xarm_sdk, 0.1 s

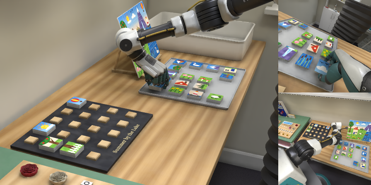R 115 -646 28, -25 -13 -96, -45 89 0, 28, tips 15 17 124, 15 77 125, 6 44 68, -10 40 61, -21 40 55. Base. Camera 1133 471 686, -58 -70 -42, -78 63 3
arm.set_servo_cartesian([114.9, -645.7, 28.1, -179.9, -16.1, -153.0])
arm.set_gripper_position(250)
arm.move_thumb(15.1, 16.9, 124.2)
arm.move_index(15.0, 76.6, 125.3)
arm.move_middle(6.3, 43.5, 68.2)
arm.move_ring(-10.0, 40.0, 60.5)
arm.move_little(-20.9, 40.4, 54.7)
base.move(0.0, 0.0, 0.0)

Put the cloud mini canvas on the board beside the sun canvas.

arm.set_servo_cartesian([118.1, -642.6, 47.5, -180.0, -16.0, -154.0])
arm.set_gripper_position(118)
arm.move_thumb(16.1, 26.9, 123.2)
arm.move_index(16.0, 66.6, 124.3)
arm.move_middle(6.3, 43.5, 66.1)
arm.move_ring(-10.1, 41.0, 58.1)
arm.move_little(-21.0, 40.2, 53.2)
